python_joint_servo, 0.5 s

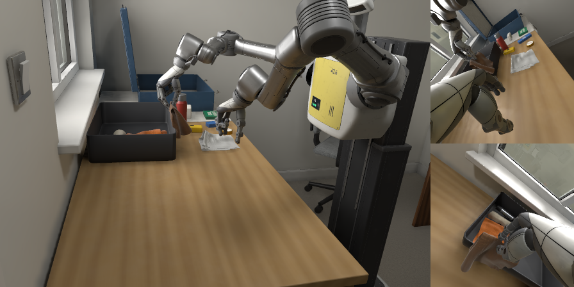R joints 75 71 -68 121 70 -79 72, 626 -249 193, -19 1 -98, 98 -5 -19, 0, tips 18 48 132, 26 64 136, 6 59 134, -12 46 60. L joints 110 54 -118 138 39 -26 70, 460 -1 153, 0 0 -100, -38 92 0, 68, tips 12 -9 134, 26 -93 136, 7 -94 135, -11 -43 71. Torso joints 643. Base. Camera 791 1065 551, -24 -90 -36, -97 23 5
right.servo_j([1.313, 1.232, -1.186, 2.109, 1.221, -1.371, 1.253])
right.gripper.move(0.000)
right.move_thumb(0.018, 0.048, 0.132)
right.move_index(0.026, 0.064, 0.136)
right.move_middle(0.006, 0.059, 0.134)
right.move_ring(-0.012, 0.046, 0.060)
left.servo_j([1.913, 0.941, -2.051, 2.413, 0.684, -0.460, 1.224])
left.gripper.move(0.068)
left.move_thumb(0.012, -0.009, 0.134)
left.move_index(0.026, -0.093, 0.136)
left.move_middle(0.007, -0.094, 0.135)
left.move_ring(-0.011, -0.043, 0.071)
torso.move(0.643)
base.move(0.000, 0.000, 0.000)

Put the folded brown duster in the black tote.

right.servo_j([1.318, 1.159, -1.230, 1.956, 1.241, -1.340, 1.169])
right.move_thumb(0.020, 0.068, 0.123)
right.move_index(0.023, 0.047, 0.130)
right.move_middle(0.006, 0.048, 0.129)
left.servo_j([1.916, 0.942, -2.052, 2.414, 0.687, -0.458, 1.223])
left.move_middle(0.007, -0.093, 0.135)
torso.move(0.642)
